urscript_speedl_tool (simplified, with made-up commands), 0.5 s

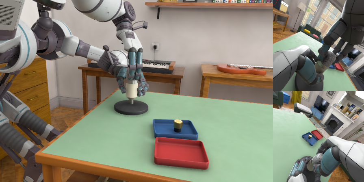R -9 175 818, 0 100 0, 25 0 -97, 37, tips 24 30 153, 30 88 154, 5 88 154. L -12 242 820, 2 44 -90, -100 1 -2, 39, tips 23 -29 153, 31 -88 155, 6 -89 154. Camera 323, 1 29 96, 100 -3 0

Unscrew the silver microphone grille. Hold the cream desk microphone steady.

right: speedl(in_tool([-0.002, -0.005, -0.001, 0.00, -0.01, -1.90]), a=5)
right: rq_move(206)
right: set_thumb([0.000, 0.000, 0.000])
right: set_index([0.000, 0.000, 0.000])
right: set_middle([0.000, 0.000, 0.000])
left: speedl(in_tool([-0.001, 0.000, 0.001, 0.00, 0.00, 0.00]), a=5)
left: rq_move(203)
left: set_thumb([0.000, 0.000, 0.000])
left: set_index([0.000, 0.000, 0.000])
left: set_middle([0.000, 0.000, 0.000])
